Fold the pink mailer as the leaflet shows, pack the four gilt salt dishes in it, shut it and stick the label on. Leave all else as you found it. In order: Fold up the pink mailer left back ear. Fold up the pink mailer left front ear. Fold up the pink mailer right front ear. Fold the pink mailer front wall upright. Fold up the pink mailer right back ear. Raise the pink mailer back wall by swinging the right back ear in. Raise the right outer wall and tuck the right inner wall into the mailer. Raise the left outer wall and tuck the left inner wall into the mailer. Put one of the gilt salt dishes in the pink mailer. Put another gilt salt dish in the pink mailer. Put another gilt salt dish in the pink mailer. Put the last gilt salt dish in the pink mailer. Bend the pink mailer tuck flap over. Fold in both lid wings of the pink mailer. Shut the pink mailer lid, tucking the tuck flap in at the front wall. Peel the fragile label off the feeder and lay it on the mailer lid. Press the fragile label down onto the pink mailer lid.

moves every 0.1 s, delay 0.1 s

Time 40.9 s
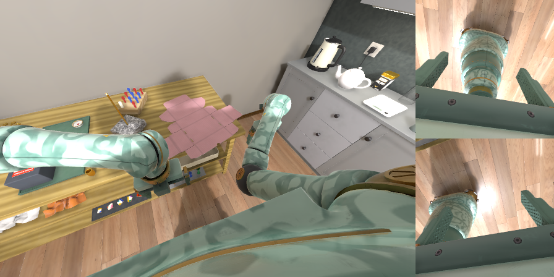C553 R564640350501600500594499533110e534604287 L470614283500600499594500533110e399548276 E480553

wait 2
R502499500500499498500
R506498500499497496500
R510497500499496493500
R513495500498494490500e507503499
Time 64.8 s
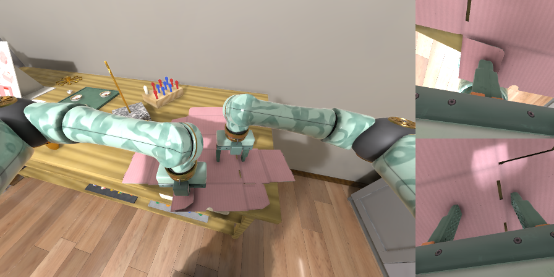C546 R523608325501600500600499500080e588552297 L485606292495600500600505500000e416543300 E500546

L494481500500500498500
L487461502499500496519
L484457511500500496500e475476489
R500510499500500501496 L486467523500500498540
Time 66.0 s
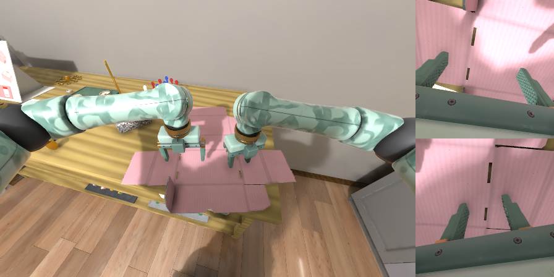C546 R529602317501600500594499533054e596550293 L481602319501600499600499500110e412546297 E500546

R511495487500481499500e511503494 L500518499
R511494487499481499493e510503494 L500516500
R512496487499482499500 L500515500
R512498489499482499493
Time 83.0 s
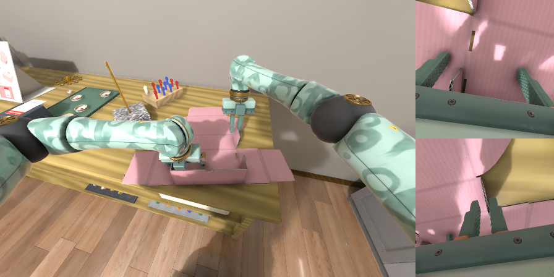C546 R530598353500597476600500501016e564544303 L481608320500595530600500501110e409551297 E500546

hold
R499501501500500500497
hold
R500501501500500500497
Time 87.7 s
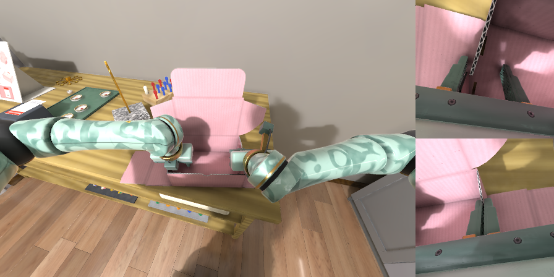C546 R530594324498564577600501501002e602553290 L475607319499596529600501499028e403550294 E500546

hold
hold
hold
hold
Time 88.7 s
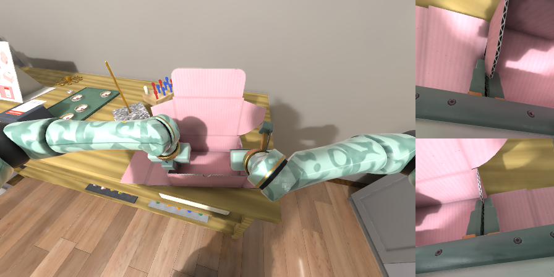C546 R530594325499564577600501501002e602553290 L474607319501596529600500497003e402551293 E500546

hold
hold
hold
R500501502500500500518
hold
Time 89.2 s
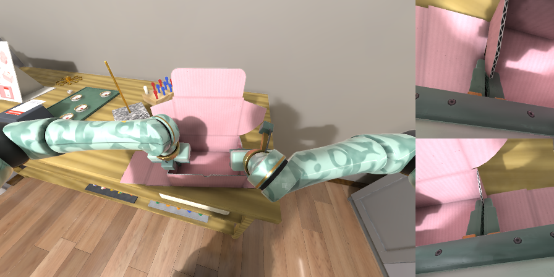C546 R530594324499564577600500501002e602553290 L474607319501596529600500497003e402551293 E500546

R500501501
hold
R500500500498500500500
R500492493490500500500
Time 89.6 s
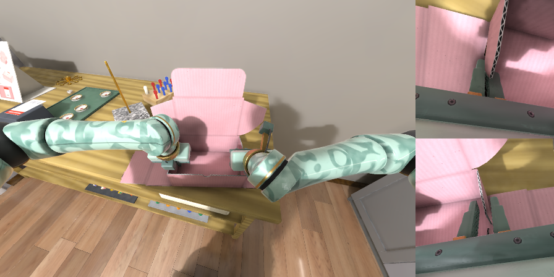C546 R530594324499564577600500501020e602553290 L474607319501596529600500497003e402551293 E500546

R502481484483500500500
R511479484481500500500
R523482489481501500500
R533488495481501500500
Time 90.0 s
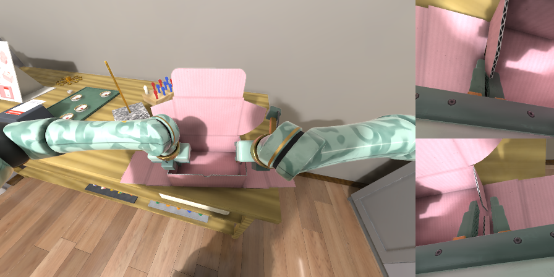C546 R533586319499580560600501500020e605545290 L475607319501596529600500497003e402551293 E500546

R539495499481500500514
R540504501481500501500
R538512501481501501540
R533522501481501500530
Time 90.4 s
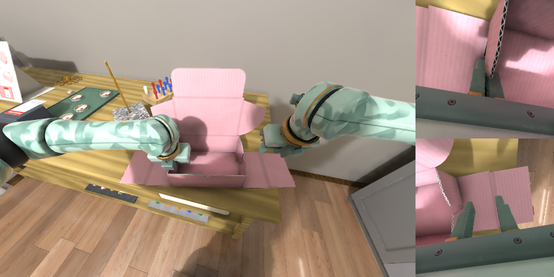C546 R550585317497594535600503499048e618541278 L474607319501596529600500497003e402551293 E500546

R527531500482501500534
R524535501482501500500
R522535501482500500500
R514524500488500500500
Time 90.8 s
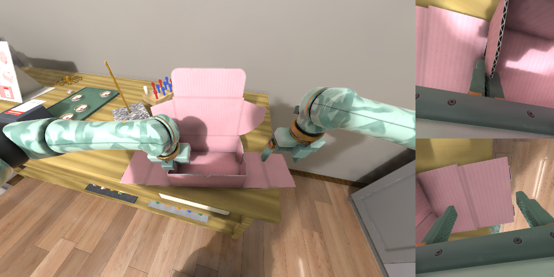C546 R562599317497600507600503497095e623545273 L474607319501596529600500497003e402551293 E500546

R505510500
hold
R499500501500500500500
hold
R500501501
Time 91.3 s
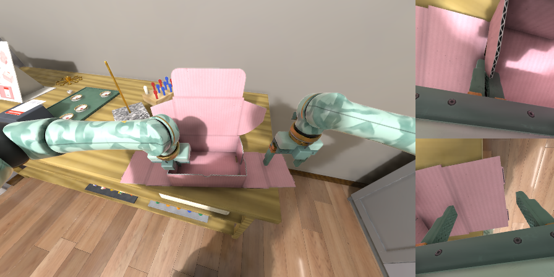C546 R564603317496600500600504497095e622547272 L474607319501596529600500497003e402551293 E500546

R499505501
R498511502500500501500
R497514502
R497514502500501501500
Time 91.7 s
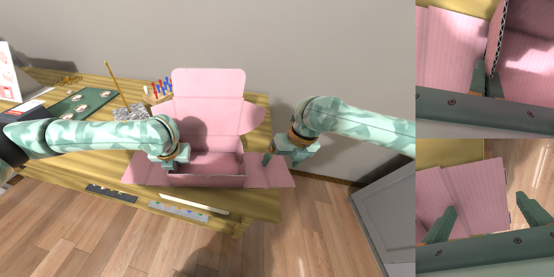C546 R564606317496600500600504497095e622548273 L474607319501596529600500497003e402551293 E500546

R495510501
R493504501500500500500
R491501501499500499500
R490501501
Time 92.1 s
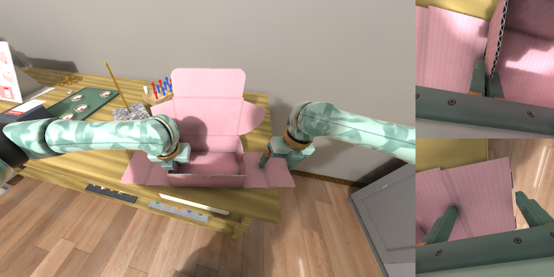C546 R561609317495600500600505497095e621551274 L474607319501596529600500497003e402551293 E500546

R493500501500500497500
R495499501500500496500
R495498501500500495500
R495497501500500493500
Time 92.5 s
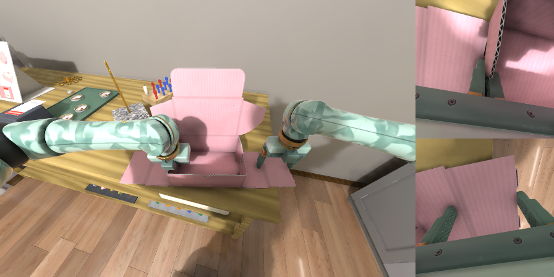C546 R560608318501600500600499497097e619550277 L474607319501596529600500497003e402551293 E500546

R495497500500500495500
R495499500
hold
hold
R494494500500500496500
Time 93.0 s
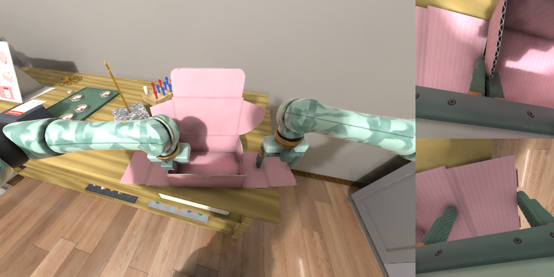C546 R560607318508600500600492496097e616548280 L474607319501596529600500497003e402551293 E500546

R491487500500500493500
R487480500500500499500
R483477500500500506500
R479477500500500511500
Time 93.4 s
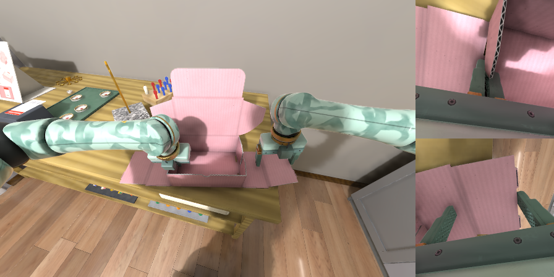C546 R558602318514599500599486496097e613543283 L474607319501596529600500497003e402551293 E500546

R481479500500500512460
R507488500500499509460
R534500499499499506460
R549508500499500503460
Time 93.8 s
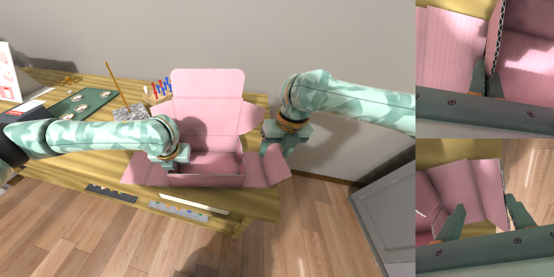C546 R556592318503600500600497497058e616540281 L475607319501596529600500497003e402551293 E500546

R548512499500501501460
R532529500500501500481
R517542501500500500500
R506530501
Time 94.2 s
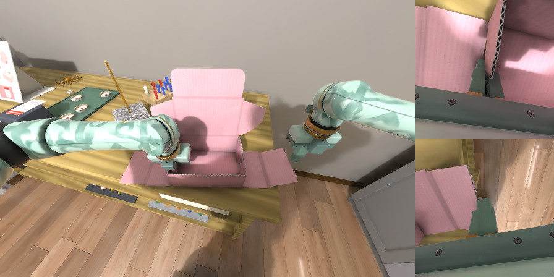C546 R574599317500600500600500496000e626545268 L474607319501596529600500497003e402551293 E500546

R501510501
R500501501
R500501501 L500514501
R499500501
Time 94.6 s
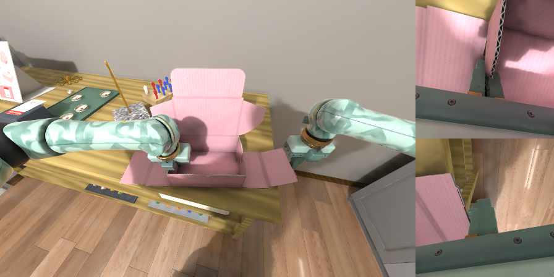C546 R576607317500600500600500497000e627548266 L474607319501596529600500497003e402551293 E500546

R494498502
R489495503
R487493502500499500500
R487491501
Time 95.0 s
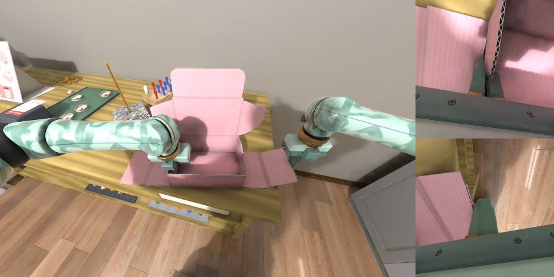C546 R573605318500600500600500497000e626548268 L474607319501596529600500497003e402551293 E500546

R485486501
R480481501
R475481501
R473482501500500500513
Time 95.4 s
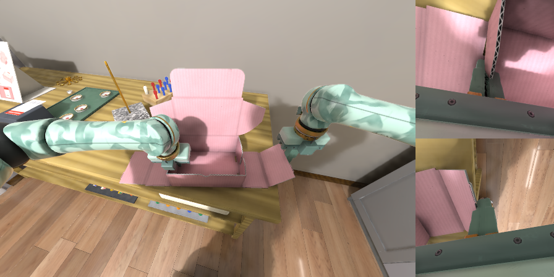C546 R566598318500600500600500497000e623544272 L474607319501596529600500497003e402551293 E500546

R475480501505500500500
R478476501511500500513
R478475501514500500500
R477476501515500500516
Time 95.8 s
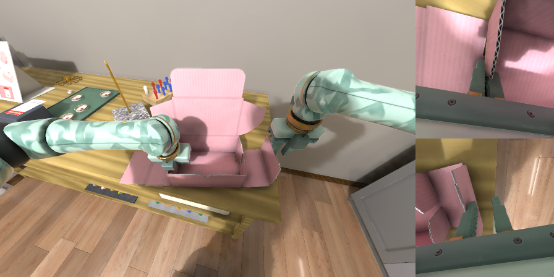C546 R556588318501599511600499497024e619539277 L475607319501596529600500497003e402551293 E500546

R474479501515500501500
R472483501514500501516e486494513
R469489501509499500500
R467496502503499500516
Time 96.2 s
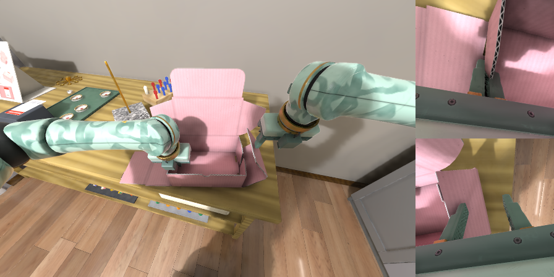C546 R545579318501594533600500497056e614535282 L475607319501596529600500497003e402551293 E500546

R467502502
R468508502499500500504
R469513501
R473517501
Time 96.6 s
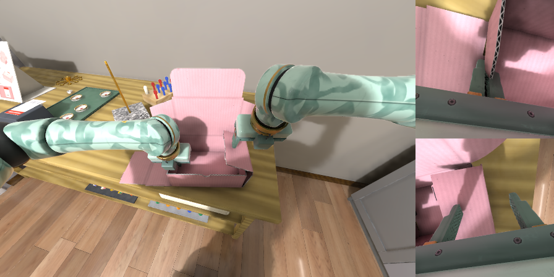C546 R530580319501594534600500497076e602532291 L475607319501596529600500497003e402551293 E500546

R484520501
R495522501
R501522501500500501500
R502521501500500501493e504520498
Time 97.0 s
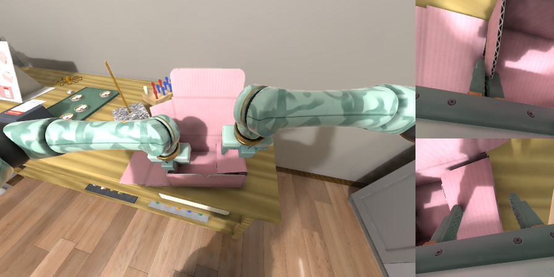C546 R524589319501594534600500497076e595536295 L474607319501596529600500497003e402551293 E500546

R503519501
R503518501500500500480
R505517501
R506516501499499500486
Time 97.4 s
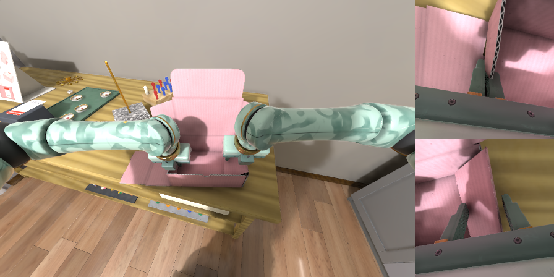C546 R526597319501594535600501497054e597544294 L475608319501596529600500497003e402551293 E500546

R506515501
R506514501500500499488
R504515501
R503514501499500500491
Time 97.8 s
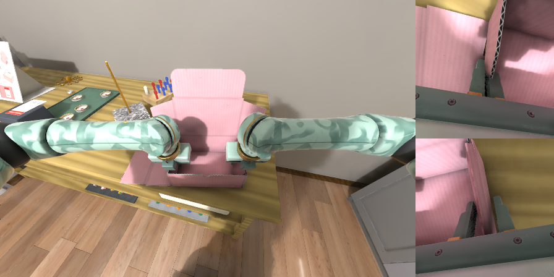C546 R528603319501594535600500497029e599548293 L475608319501596529600499497003e402551293 E500546

R501513501
R501512501
R501511502500500499500
R501509502501500499488
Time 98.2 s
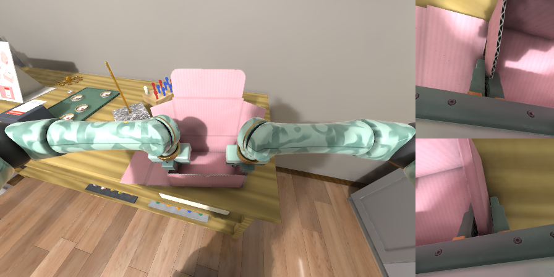C546 R528606319500594533600501497020e600551292 L475608320501596529600499497003e402551294 E500546

hold
hold
hold
hold
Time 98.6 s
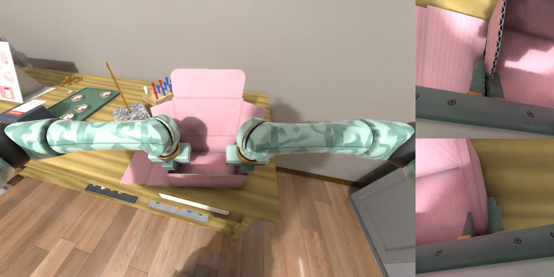C546 R529606319501594533600500496010e599550293 L475608320501596529600500497003e402551293 E500546

hold
R499513503501499501497
R499517504
R499518504
R499518504501499501504
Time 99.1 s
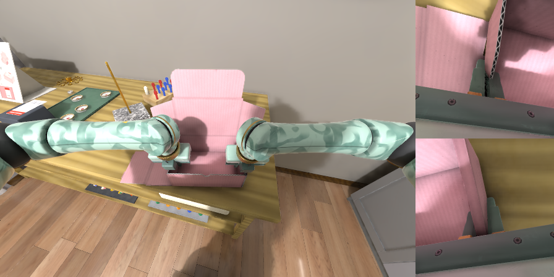C546 R529606319502594533600500496009e599551293 L474608320501596529600500497003e402551294 E500546

hold
hold
hold
R501513504 L496508498502500500527
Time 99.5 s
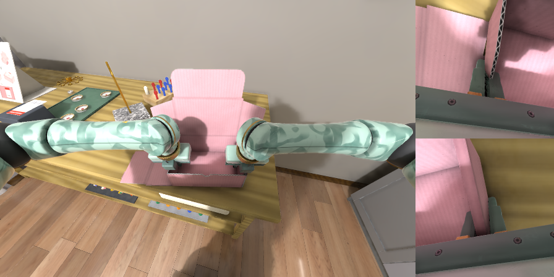C546 R528607319501595532600501497014e599551293 L475608320501596529600500497003e402551294 E500546

R501510503 L493499494
R501509503 L495479492500500501500
L498456493498500501500
L499445495495500501500
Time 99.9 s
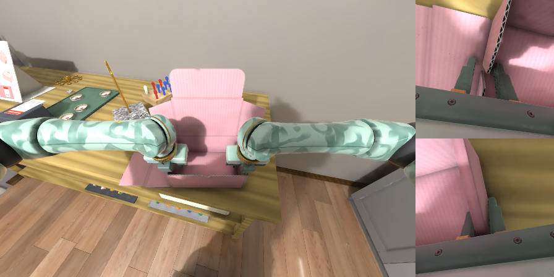C546 R529606318500595532600501497013e600550292 L473604317501596528600500497030e401548292 E500546

L494448499494500501493
L476467503493500501500
L458489506493500501491
L447503507493500501500e465510474
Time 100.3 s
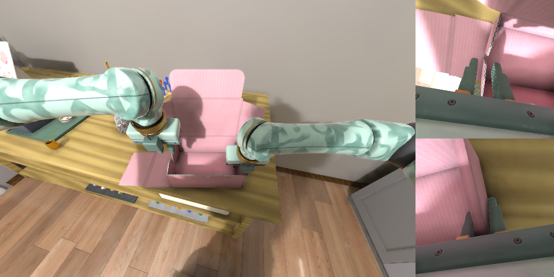C546 R528606318500595532600501497013e599551292 L468584316499598520600501497023e397533290 E500546

L446510506494500502494e466513472
L449517505494500502500e471515473
L450523504493499502496
L453528503493499501500
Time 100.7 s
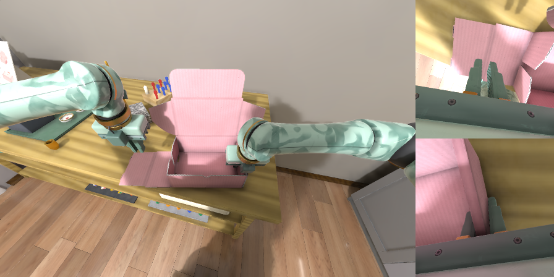C546 R528606318500595532600501497013e600551292 L445587319498599511600502497011e382538278 E500546

L456532502494500501495
L464534502495500502500
L474532502
L487520501499500501500
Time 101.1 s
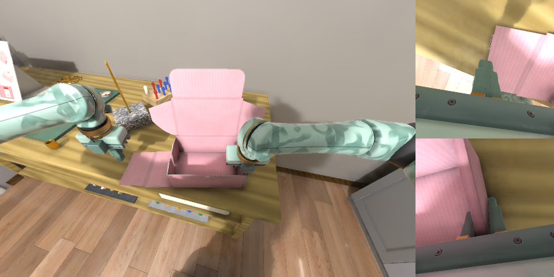C546 R528606318500595532600501497013e600551292 L426601319497600501600503497000e375545269 E500546

L496507500
hold
L501501501
L501502501
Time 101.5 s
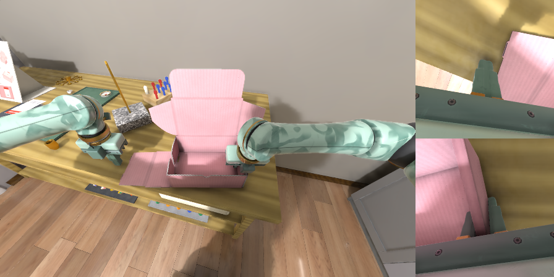C546 R528606318500595532600501497013e600551292 L422606319496600501600504497000e374547267 E500546

L503509499
L506515497
L508511498
L508504500
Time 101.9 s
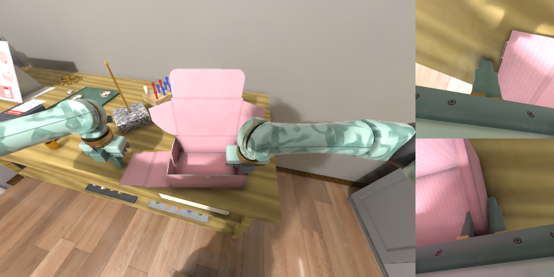C546 R528606318500595532600501497013e600551292 L424609318496600501600504497000e374548268 E500546

L511504500
L512503501499500499500
L509501501
L505499501
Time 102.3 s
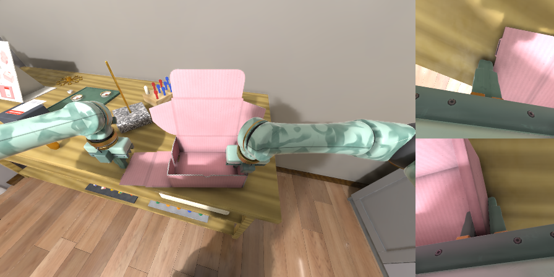C546 R528606318500595532600501497013e600551292 L427609318496600500600504497000e376548270 E500546

L503495501
L504492501
hold
L504498500
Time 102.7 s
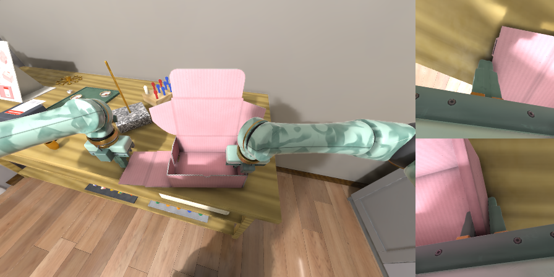C546 R528606318500595532600501497013e600551292 L427607318495600500600505497000e376547270 E500546

hold
hold
L506493500
L509486500
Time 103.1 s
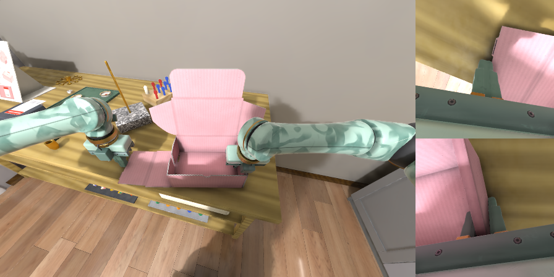C546 R529606318500595532600501497013e600551292 L427606318495600500600505497000e376547270 E500546

L513482500
L516480500
L522479500
L522482500
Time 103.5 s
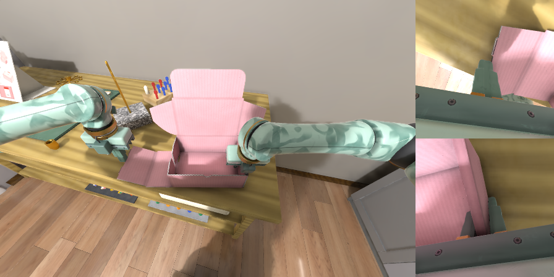C546 R529606318500595532600501497013e600551292 L431598318494600500600506498000e377544272 E500546

L503499500499499496500
L481518500499498494500
L477533500
L485536501
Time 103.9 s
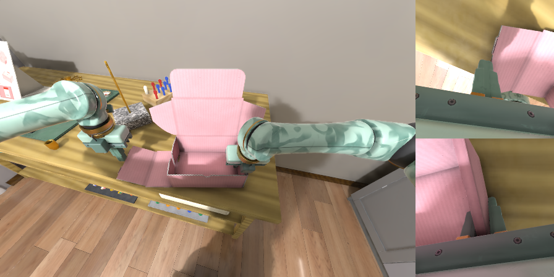C546 R529606318500595532600501497013e600551292 L429600318499600499600501499000e376543271 E500546

L493523501
L497508501
L500501501
hold
